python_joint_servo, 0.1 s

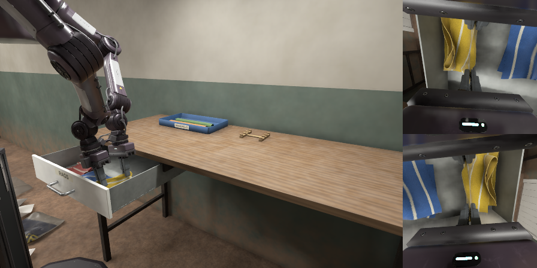R joints 42 6 -116 74 -49 -51 116, 259 -22 784, 19 -14 -97, 61 -76 23, 4. L joints 54 19 -125 77 -23 -21 1, 341 43 783, 10 -21 -97, -61 76 -23, 3. Torso joints 945. Base. Camera 374 -869 1202, 28 92 -28, 96 -29 0
right.servo_j([0.729, 0.108, -2.016, 1.288, -0.862, -0.894, 2.033])
right.gripper.move(0.004)
left.servo_j([0.947, 0.325, -2.173, 1.342, -0.405, -0.373, 0.015])
left.gripper.move(0.003)
torso.move(0.945)
base.move(0.000, 0.000, 0.000)

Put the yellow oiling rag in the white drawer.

right.servo_j([0.705, 0.077, -2.025, 1.239, -0.843, -0.897, 2.021])
right.gripper.move(0.006)
left.servo_j([0.927, 0.334, -2.189, 1.330, -0.360, -0.371, -0.008])
left.gripper.move(0.000)
